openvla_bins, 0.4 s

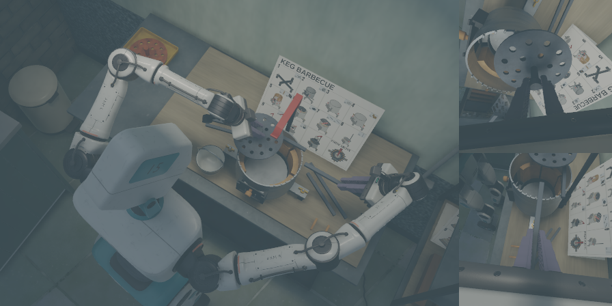R 360 98 1455, -51 3 86, 52 -78 34, 12. L 98 -73 1522, 48 22 85, -16 -93 33, 23. Base. Camera 1683, 3 -39 -92

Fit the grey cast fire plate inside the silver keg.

128 128 128 128 128 128 0 150 173 116 130 140 156 0 128 128 128
